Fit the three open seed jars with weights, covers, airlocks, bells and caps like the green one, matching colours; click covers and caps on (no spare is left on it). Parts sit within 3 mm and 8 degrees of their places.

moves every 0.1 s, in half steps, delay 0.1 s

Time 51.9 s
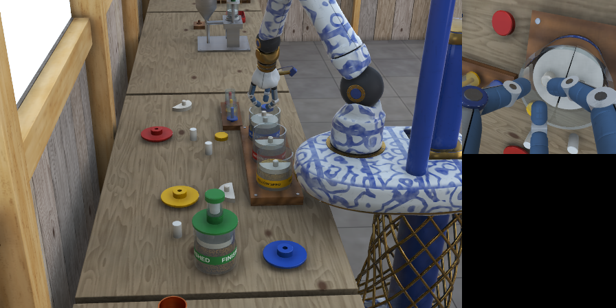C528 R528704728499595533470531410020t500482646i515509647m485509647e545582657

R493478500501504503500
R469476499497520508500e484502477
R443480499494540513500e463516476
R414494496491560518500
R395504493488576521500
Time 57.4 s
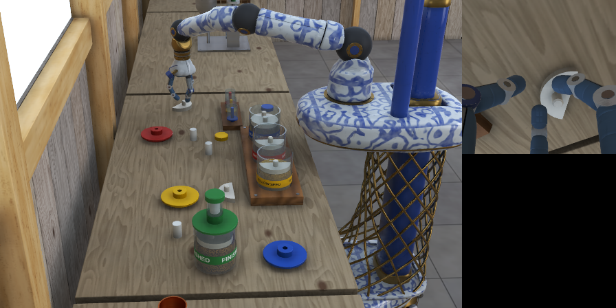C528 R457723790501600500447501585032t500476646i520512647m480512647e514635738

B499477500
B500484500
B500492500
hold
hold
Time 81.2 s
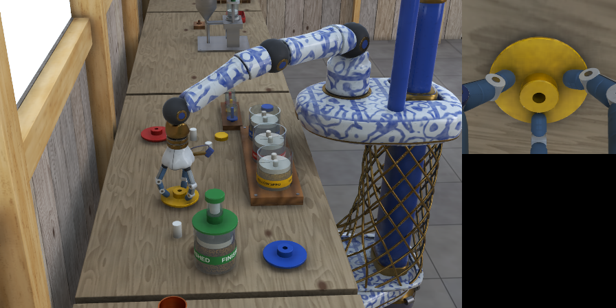C528 R463733635500600500473500404055t500464647i531518646m469518647e530645675

Rt500512500i490494500m510494500
Rt500507500i491495500m510494500
Rt500506498i493496498m508495497
Rt500514494i484491492m516491492
Rt500521490i476485486m523487486
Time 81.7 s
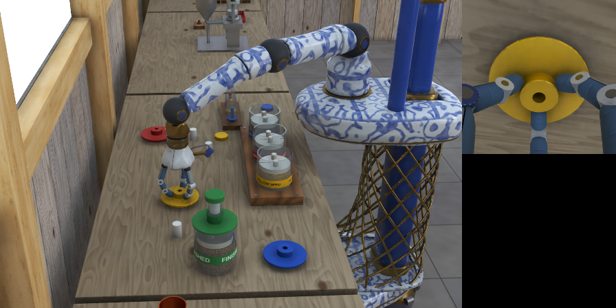C528 R463733635500600500473500404036t500473646i523513646m478512646e530646675

Ri477486487m522488488
R500494500i477485487m523487487
R500484500t500520491i477485486
R502466501i477484486
R505450503500498500500
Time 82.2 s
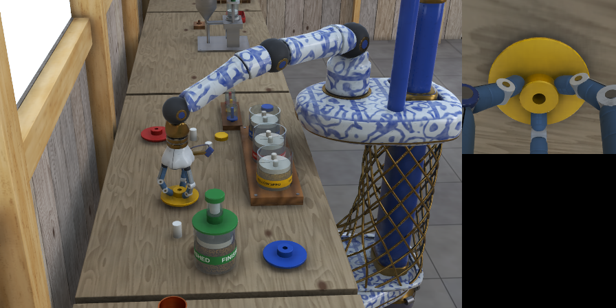C528 R463731635500600500473500404033t500475645i521513645m479512645e531643675

R521426509500490500500e525418490
R539408517500482500500e544384491
R568402528500470500500
R592408539501458498500
R609422546501452498500
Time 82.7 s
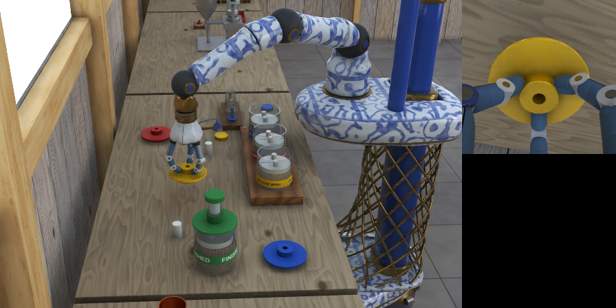C528 R475710640499600499490499401033t500475646i521513645m479512645e543611675

R619436548503448499500
R624452551503446499500
R624464551502444497500
R614480549502448497500e563432549
R596494540503456499500
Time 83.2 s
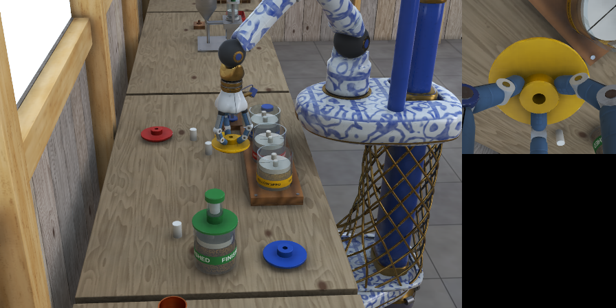C528 R504697652499600499533499406033t500475646i521513645m479512645e560586687

R571506527503468499500i478483486
R543514519502480497500
R519512508
hold
hold
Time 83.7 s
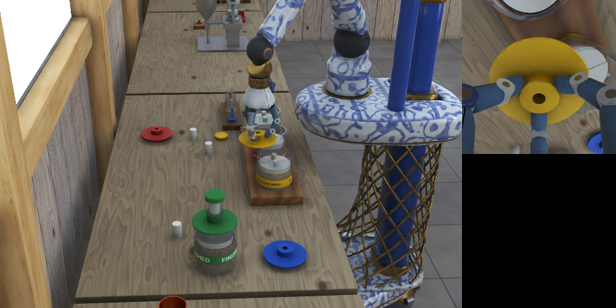C528 R520698658500600500556500417033t500475646i522513645m479512645e568580693

hold
R513500492
R527502482
R540504472
R545504468
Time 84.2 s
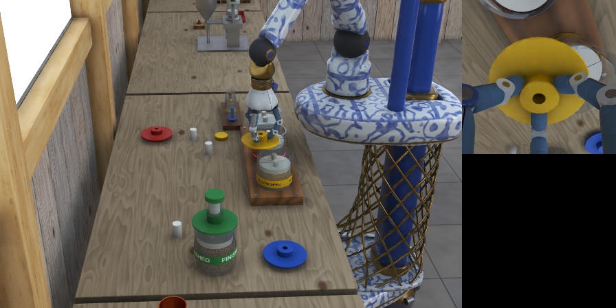C528 R523698656500600500556500417033t500475646i522513645m479512645e569580692

R543506468
R537510474
R522512486
R508512496
R500514500500500500500
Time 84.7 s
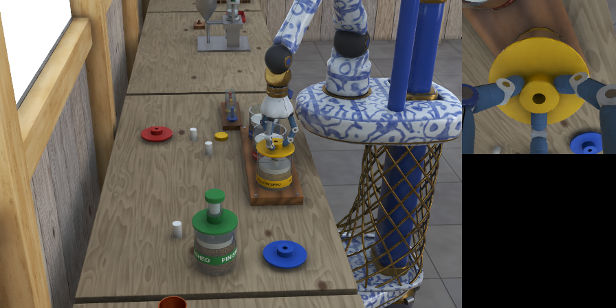C528 R533701649500600500556500417033t500475646i522513645m479512645e573580689

R499516502
R500518500
R500518500
R500526500
R500532500t500520490i475486486m524486486
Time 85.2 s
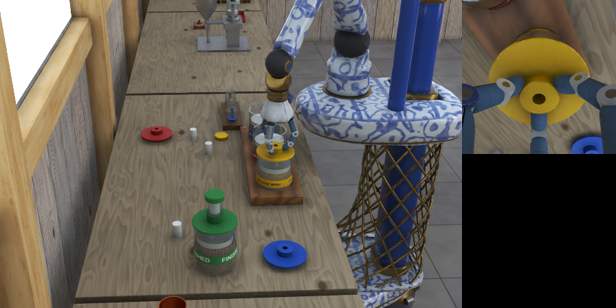C528 R532704649500600500556501417033t500475645i522513645m479512645e571581687

R502532501
hold
hold
R500516500t500518493i478487489m521488489
R500504500t500513495i484490493m516491493
R502496501t500510498i488493496m512494496
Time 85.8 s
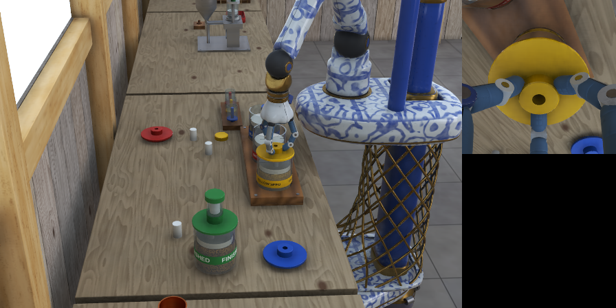C528 R532704649500600501556501417033t500475644i522513644m479512644e571582687

R502490501t500508498i491494497m509496497
R500490500t500507499i493495498m507497498
Rt500506498i494496498m506497498
Rt500505498i495496498m505497498
Rt500504498m504498498
Rt500503499i497497499m503498499
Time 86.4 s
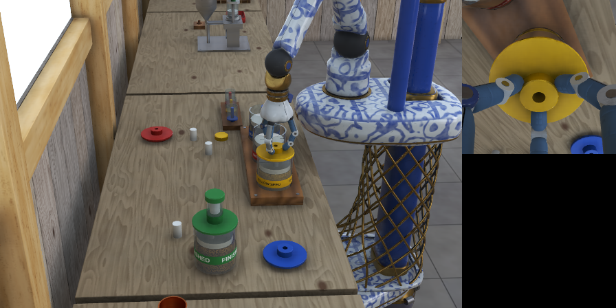C528 R532703649500600501556500417036t500474646i523513646m478513646e571581687

Rt500501500i499499500m501499500
Rt500500501i500501500m499500500
Rt500499500i501501500m499501500
Rt500499500i501501500m498501500
Rt500498499i502501500m498501500
Rt500494500i505503500m495503500
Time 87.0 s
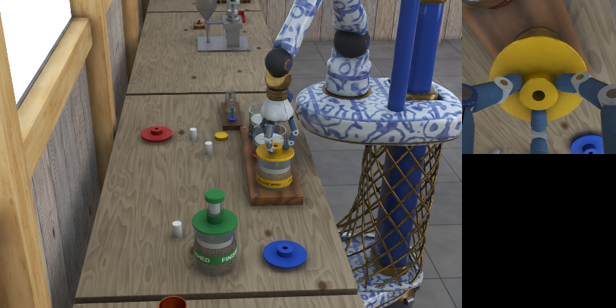C528 R532703649500600500556500417040t500472647i524514646m476513646e572581688

Rt500493500i506503500m494504500
Ri505503500m494504500
Rm496502501
Ri502501500
hold
hold
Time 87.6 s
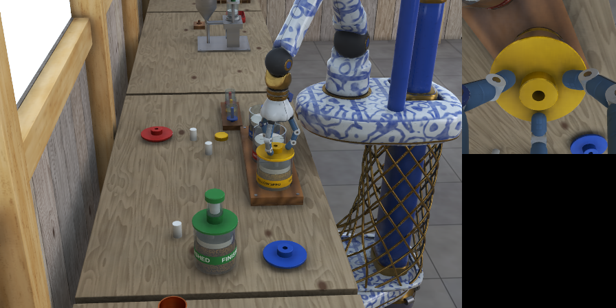C528 R532703649500600500556500417055t500465647i531518647m469518647e572581688

hold
R500498500
R500494500e508500498
R501490503
R499478504
R494468508
R480466527
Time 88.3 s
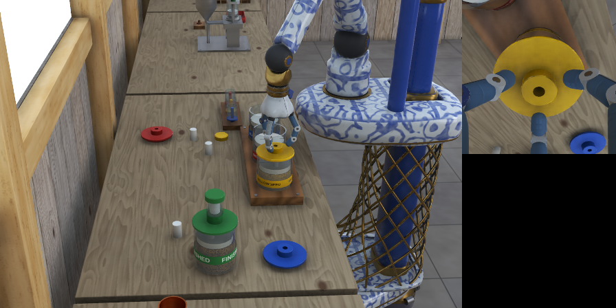C528 R532699649500600500556500417055t500465647i531518647m469518647e573580689

R461474551502502501500
R440484576500504500500
R428494591500504500500
R418504602500506500500
R415510602500506500500
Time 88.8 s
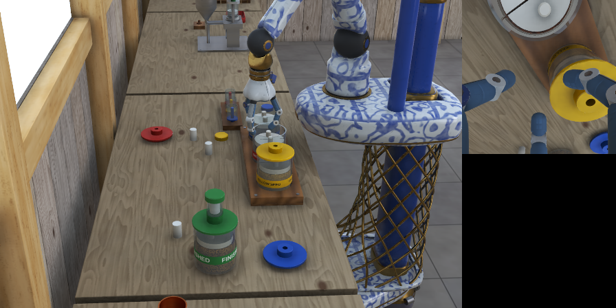C528 R517695670500600500553500415055t500465647i531518647m469518647e568577699

R411516602502506501500e449514512
R409520598502504501500e444522509
R407524594502504501500
R405526593502506501500
R403528589502506501500
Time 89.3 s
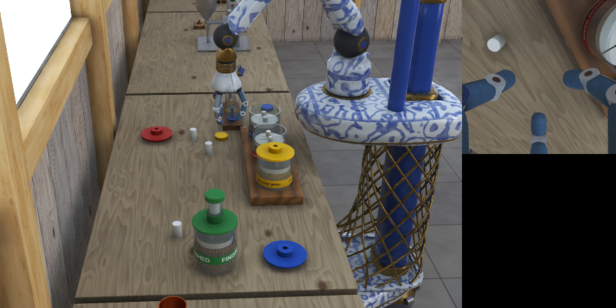C528 R495700694501600500550500413055t500465647i531518647m469518647e555581703

R402530586499504502500
R403532582499504502500
R398534581501506503500
R394538576501506503500e425574527
R394540574501506503500
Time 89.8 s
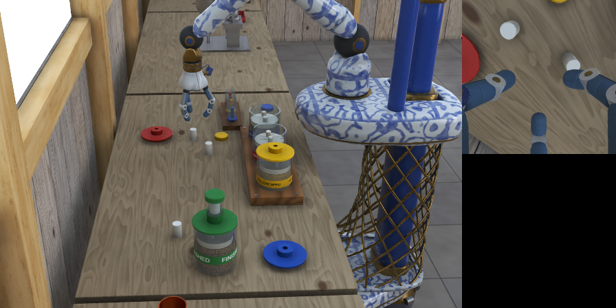C528 R468708717501600500545500411055t500464647i531518647m469518647e534595711

R395542567
R400544564501504503500
R413544552501504503500
R429544539499504502500
R450540525
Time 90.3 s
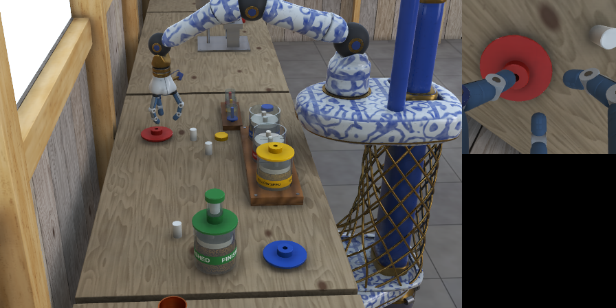C528 R442720735501600500542500409055t500464647i531518647m469518647e516621722

R470532513
R486516503
R496504499
R499500497501500503500
hold
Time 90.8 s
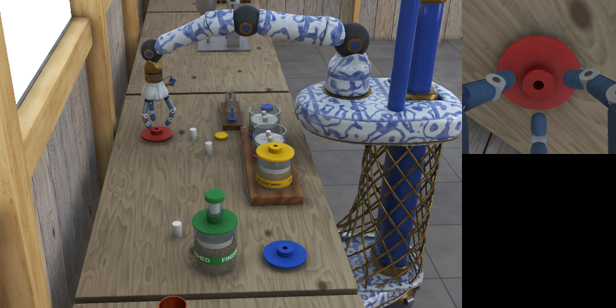C528 R437725738500600500541500409055t500464647i531518647m469518647e512635727

hold
R498512499
R497526498
R497534498
R498532499
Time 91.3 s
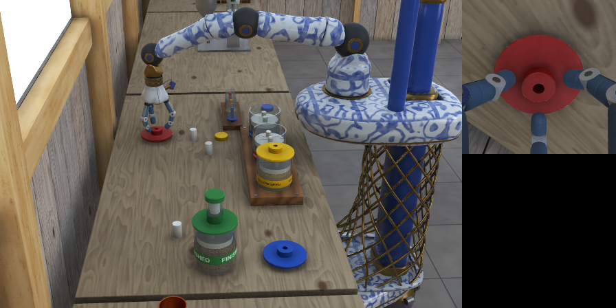C528 R436730737500600500541500409055t500464647i531518647m469518647e512638727

R500522500
hold
hold
Rt500503500i498499500m503499500
R500502500t500509500i493496500m508496500
Rt500512500i490494500m510494500
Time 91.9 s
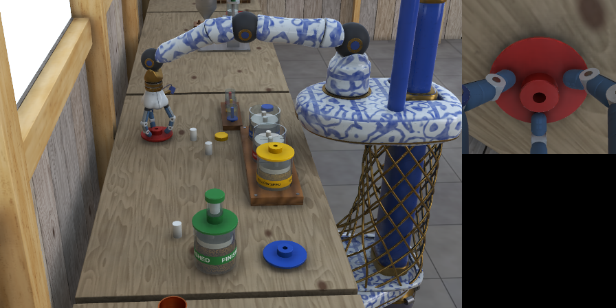C528 R436733737500600500541500409055t500465647i531518647m470517647e511640727

Rt500502500i495497500m504498500
Rt500507498i492495497m509495497
Rt500514493i483490491m517490491
R500502500t500523489i474485485m526485484
R500500500t500517492i479487489m520488489
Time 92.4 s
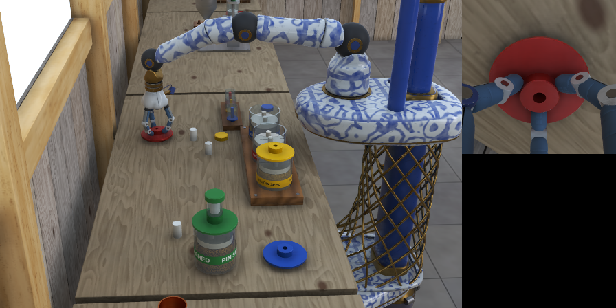C528 R436733737500600500541500409035t500474646i523514646m479512645e511640727

R500492500t500517493i479486489m520488489
R500484500t500519491i476485486m523487487
R505470496t500520491i474484485m524486486
R514456493
R537442484
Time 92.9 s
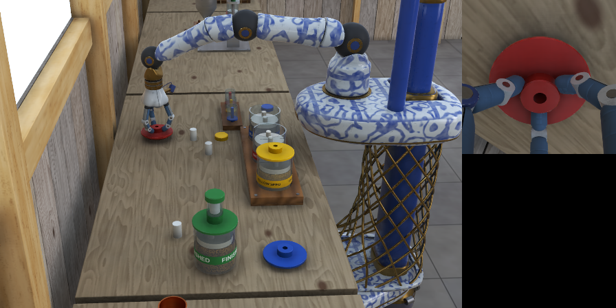C528 R436730737500600500541500409033t500475645i522514645m480512645e512637727

R561434473m524487486e535388461
R586432461
R603432453
R614436448
R615444446
